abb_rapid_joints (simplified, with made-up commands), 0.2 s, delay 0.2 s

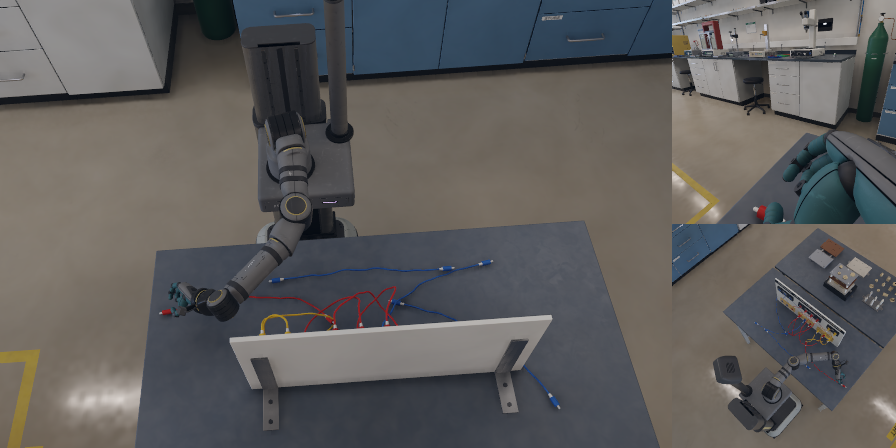R joints -12 98 -95 55 43 81 145, 502 -332 76, 17 -71 -68, -97 -23 0, 14, tips 14 21 90, 14 58 92, 6 37 63. Torso joints 575. Base. Camera 1243 120 1574, -54 0 -84, 6 100 -3
MoveAbsJ [-11.9,97.9,-94.8,54.9,42.7,81.2,145.4], v10, fine, tool0;
g_MoveTo 14.0;
Set_thumb [13.6,20.6,90.4];
Set_index [14.1,57.5,91.7];
Set_middle [5.6,36.8,62.5];
Set_torso [575.3];
Set_base [0.0,0.0,0.0];

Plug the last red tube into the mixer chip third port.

MoveAbsJ [-3.9,100.6,-93.3,40.2,42.3,87.7,156.1], v300, fine, tool0;
g_MoveTo 14.3;
Set_thumb [13.6,20.3,90.4];
Set_index [13.9,58.3,91.6];
Set_middle [5.6,36.9,61.8];
Set_base [0.0,0.1,0.0];
